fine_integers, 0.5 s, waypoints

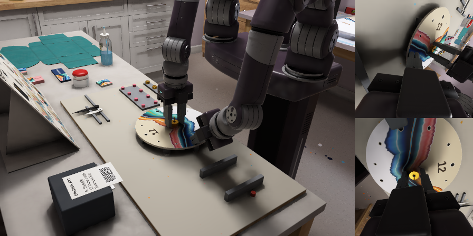R 390 4 55, 0 1 -100, 100 -7 0, 34. L 392 118 54, 0 -71 -71, -1 -71 71, 2. Base. Camera 862 685 562, -50 -70 -51, -83 56 3
39034,396,5513,-22932,-21399,-149,3441,39185,11754,5389,23535,-132,105,153,0,0,0

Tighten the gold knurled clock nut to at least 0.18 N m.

39024,343,5482,-8658,-30291,-164,3441,39074,11621,5160,23579,-144,120,628,18,28,2
